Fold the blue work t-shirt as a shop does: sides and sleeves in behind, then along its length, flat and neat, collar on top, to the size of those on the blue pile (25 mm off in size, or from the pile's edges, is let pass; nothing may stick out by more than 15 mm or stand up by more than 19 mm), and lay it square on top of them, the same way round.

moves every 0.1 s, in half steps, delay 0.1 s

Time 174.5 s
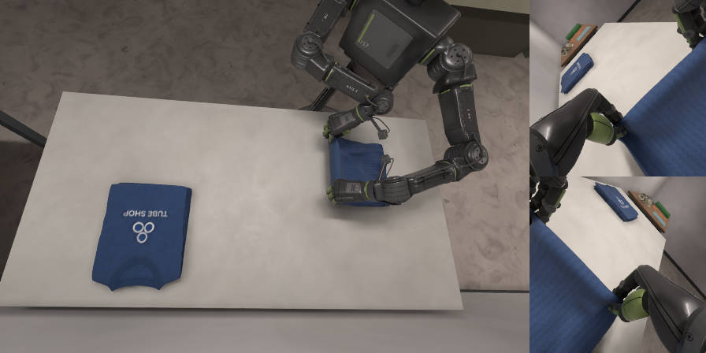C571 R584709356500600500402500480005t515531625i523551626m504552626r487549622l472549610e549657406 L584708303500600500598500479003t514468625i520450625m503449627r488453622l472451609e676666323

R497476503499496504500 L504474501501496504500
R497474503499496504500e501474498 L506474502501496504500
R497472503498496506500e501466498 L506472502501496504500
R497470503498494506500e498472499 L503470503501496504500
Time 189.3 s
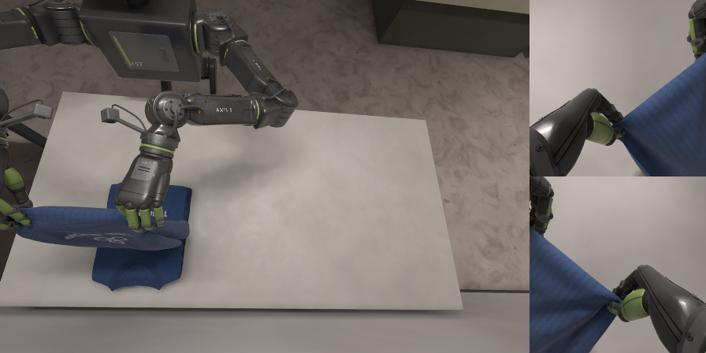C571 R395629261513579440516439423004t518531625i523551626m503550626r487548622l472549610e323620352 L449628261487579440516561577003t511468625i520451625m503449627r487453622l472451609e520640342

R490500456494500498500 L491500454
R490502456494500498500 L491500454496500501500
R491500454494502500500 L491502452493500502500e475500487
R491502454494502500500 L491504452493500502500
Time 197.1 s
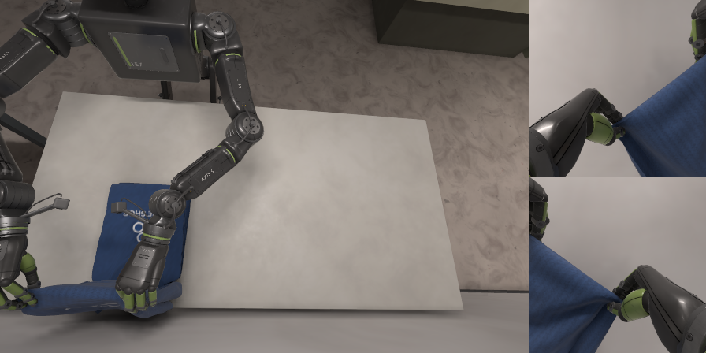C571 R388657227513567427512426434004t518532625i523551626m503551626r487548622l472549610e332649339 L442655226483567428516574565003t511467625i520451625m503448627r487453622l472451609e502662334

R501508532 L501508532
R501508534 L501508532
R503510535 L501508534
R501508534e481504512 L503510535e520512509
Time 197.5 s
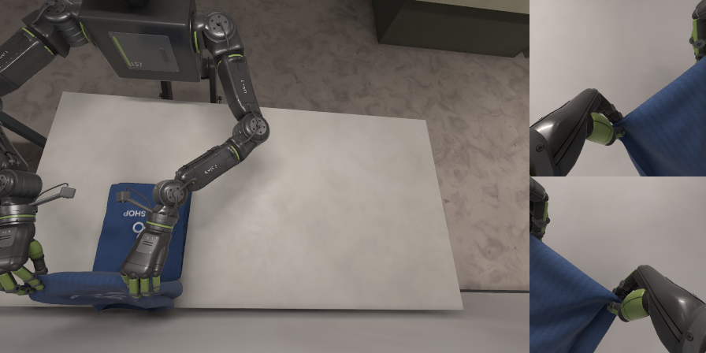C571 R388660234513567427512426434004t518532625i523551626m503551626r487548622l472549610e328652342 L442658233483567428515574565003t511467625i520451625m503448627r487453622l472451609e507666336

R501510534 L501508534e518508509
R501510534 L501510534
R501514532 L501514532
R502516530 L502516530
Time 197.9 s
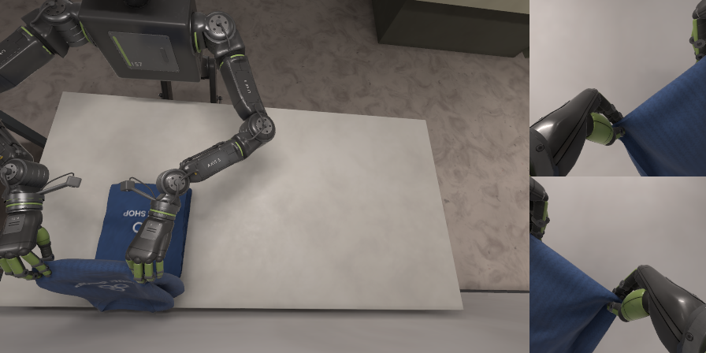C571 R389663241513567427512426434004t518532625i523551626m503551626r487548622l472549610e324653345 L442661240483567428515574565003t511467625i520451625m503448627r487453622l472451609e511669339

R501518528 L501518528
R501518528 L501518528
R501518526 L501520526
R500520523 L501518526
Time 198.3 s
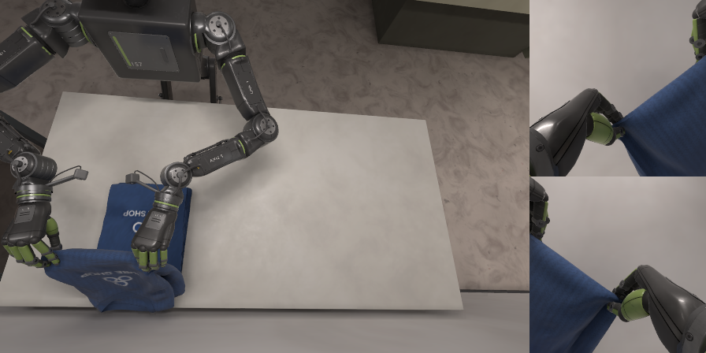C571 R389667246513567427512426434004t518532625i523551626m503551626r487548622l472549610e321657347 L442666245483567428515574565003t511467625i520451625m503448627r487453622l472451609e514673341

R501520522 L500518523
R501518522500498500500 L502518520
R500516519 L500516517
R501514515 L501514515
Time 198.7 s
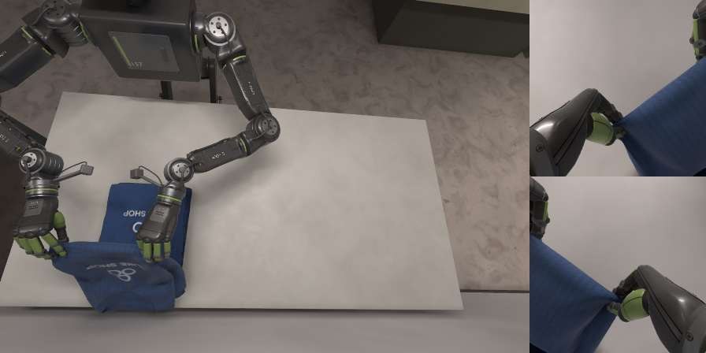C571 R389672251514567427513426434004t518532625i523551626m503551626r487548622l472549610e319660349 L442670249483567428515574565003t511467625i520451625m503448627r487453622l472451609e516677344

R503508510 L500508511
hold
hold
hold
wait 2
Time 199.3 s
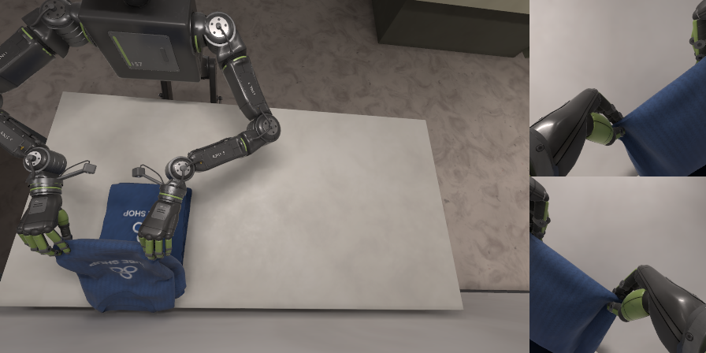C571 R389673252514567427513426434004t518532625i523551626m503551626r487548622l472549610e318661349 L442671250483567428515574565003t511467625i520451625m503448627r487453622l472451609e516678344

hold
L502498501
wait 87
R499498510 L499498508
R500500517 L500500517
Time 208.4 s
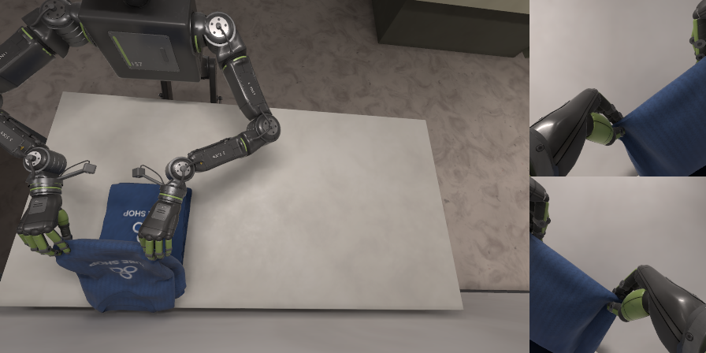C571 R389673252514567427513426434004t518532625i523551626m503551626r487548622l472549610e318661350 L442672250483567428515574565003t511467625i520451625m503448627r487453622l472451609e516678344

R499502521e494496504 L501502522e509500505
R500502523500500500500 L500502523
R500504525 L500502525500500500500
R501506526502500501500 L501506526
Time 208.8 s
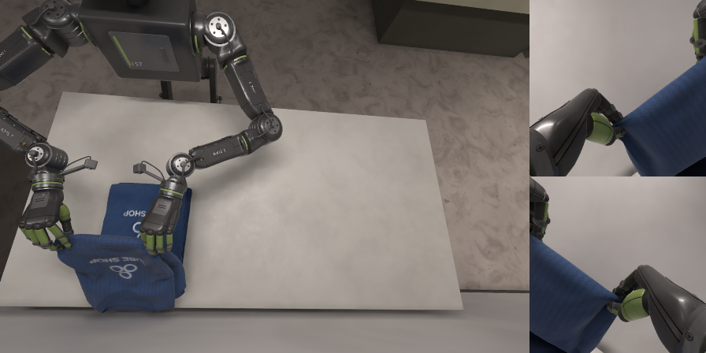C571 R389674256514567427513426434004t518532625i523551626m503551626r487548622l472549610e316661352 L442673255483567428515574565003t511467625i520451625m503448627r487453622l472451609e518679346

R501508528 L501506528
R500510530 L500508530502500501500
R501510532 L501512532
R501512532502500501500 L501512532
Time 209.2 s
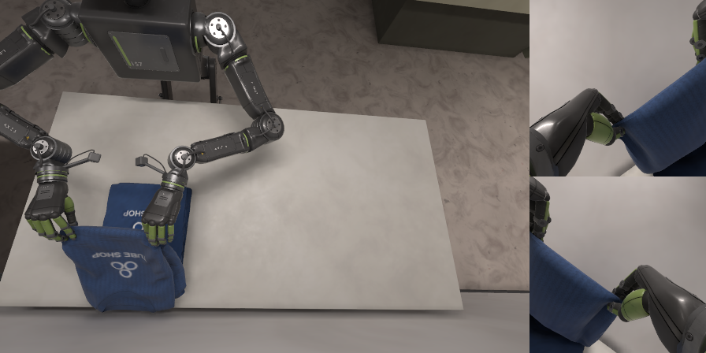C571 R389677263513568428513426434004t518532625i523551626m503551626r487548622l472549610e314662354 L442675261483568429515574566003t511467625i520451625m503448627r487453622l472451609e520681348

R501514534 L501514534501500498500
R501516534 L501516534503500499500
R501520534 L500520536e511508512
R501522534503500499500 L501522534
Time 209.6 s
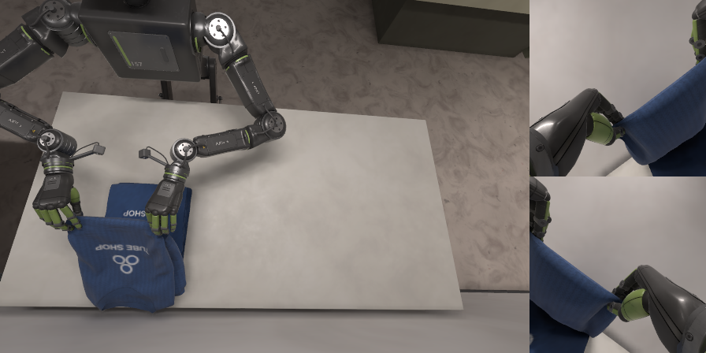C571 R389681269513568428513427433004t518532625i523551626m503551626r487548622l472549610e312665357 L442679268483569429516573567003t511467625i520451625m503448627r487453622l472451609e523684351

R503524535e492504510 L501522534
R501522534 L501524532503500499500
R500520530 L502522530
R501522528502500501500 L500522530
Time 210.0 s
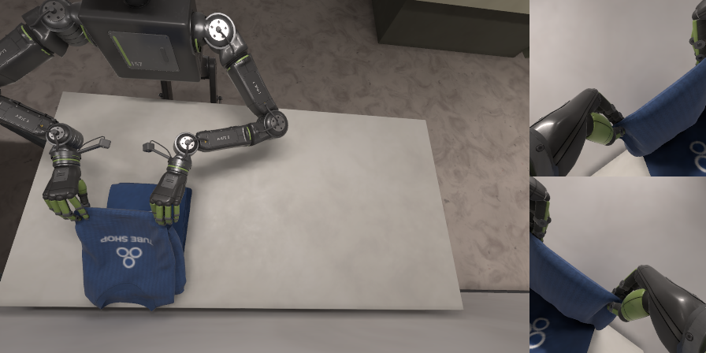C571 R389686276514569429513428432004t518532625i523551626m503551626r487548622l472549610e310666360 L442685274483570430516572568003t511467625i520451625m503448627r487453622l472451609e525687355

R501520526 L501520528
R501520526 L502520524
R500520523502500501500 L501520522
R501518522 L501518522502500501500
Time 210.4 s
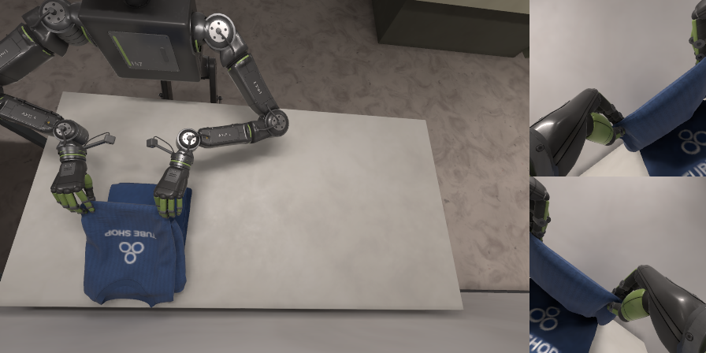C571 R389691281513570430513428431004t518532625i523551626m503550626r487548622l472549610e309669362 L443690280483570430516572568003t511467625i520451625m503448627r487453622l472451609e526691358

R502516520 L502516520503500499500
R502514518 L500514517
R501512515 L499514515e504502506
R500510511 L500512513
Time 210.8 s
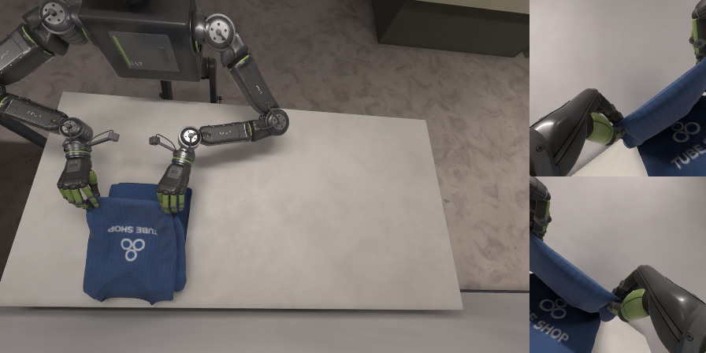C571 R389695285513570430513429431004t518532625i523551626m503550626r487548622l472549610e308671363 L442694283484570431517571568003t511467625i520451625m503448627r487453622l472451609e526692360

R502506507 L502504507
hold
R501498503
hold
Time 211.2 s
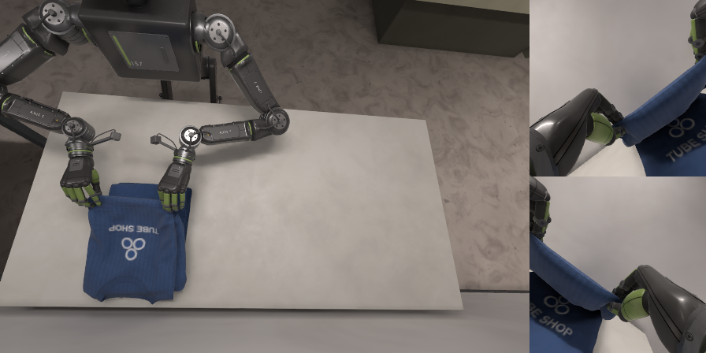C571 R389697286513570430513429431004t518532625i523551626m503550626r487548622l472549610e309672364 L443695284484570431517571568003t511467625i520451625m503448627r487453622l472451609e527692361

hold
hold
R499498502
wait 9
L501498504
R501504509 L500504511
R501512515 L501512515
R500518519 L502518520
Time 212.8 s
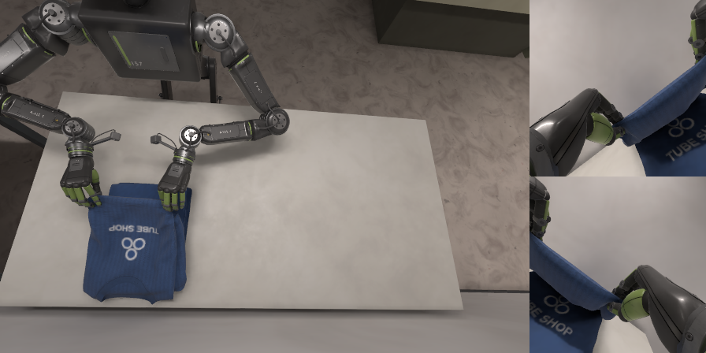C571 R389698287513570430513429431004t518532625i523551626m503550626r487548622l472549610e308673364 L443696285484570431517571569003t511467625i520451625m503448627r487453622l472451609e527693362

R501518522 L501520522
R502520524 L500520523
R502522524e498508506 L500522523
R500524523e498506506 L501524526
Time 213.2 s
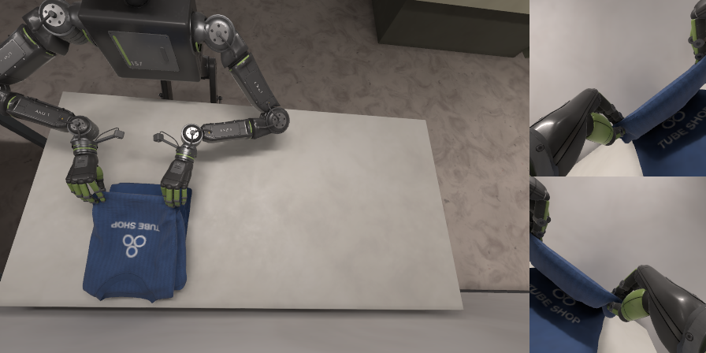C571 R389703291513570430513429431004t518532625i523551626m503550626r487548622l472549610e308675366 L443701290484570431516571568003t511467625i520451625m503448627r487453622l472451609e528696365

R500524523 L501524526
R500524523 L500524523
R500524523 L501524522
R501522522 L501522522
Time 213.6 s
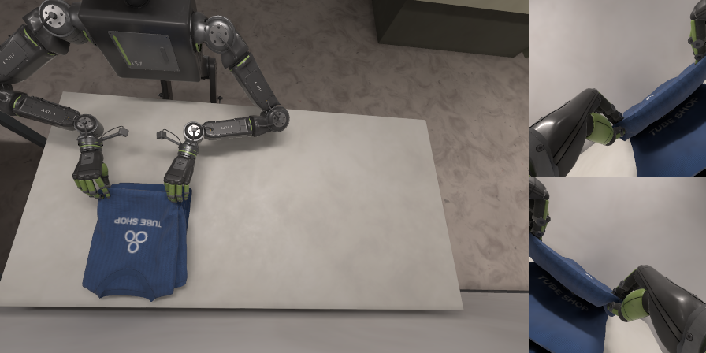C571 R389709296513570430513429431004t518532625i523551626m503550626r487548622l472549610e308678368 L443707295484570431516571568003t511467625i520451625m503449627r487453622l472451609e528699370

R502522520 L502522520
R502520518 L500520517e503504510
R500518517 L501518515
R501516515 L502516513
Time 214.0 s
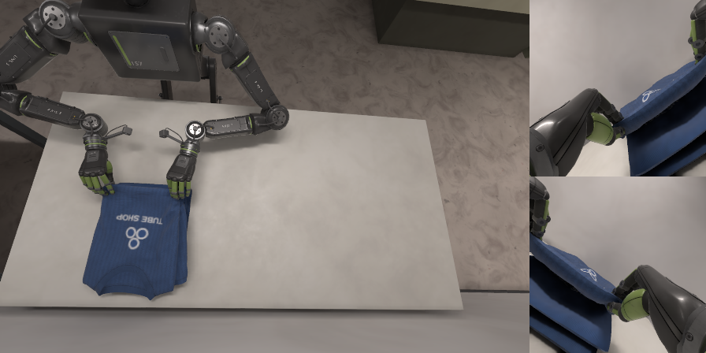C571 R389713300513570430513429431004t518532625i523551626m503550626r487548622l472549610e308680370 L443712298483570431516571568003t511467625i520451625m503449627r487453622l472451609e529701372

R500514513 L502514513
R500510511 L500512513
R501508509 L499508508
L501504504
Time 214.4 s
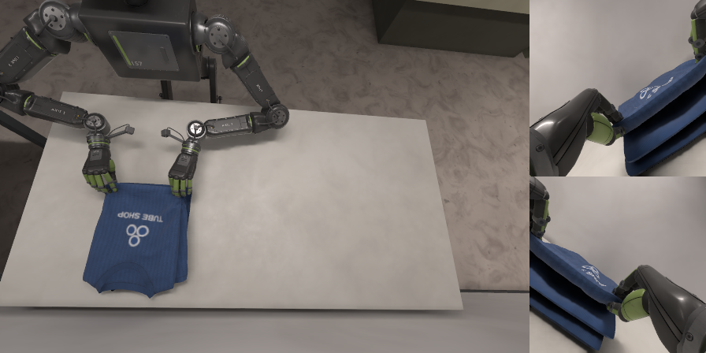C571 R389717302513570430513429431004t518532625i523551626m503550626r487548622l472549610e308682371 L443715301484570431516571568003t511468625i520451625m503449627r487453622l472451609e529702374

hold
L501498503
R501498503
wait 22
R501500504 L501500504
R500502506 L501502509
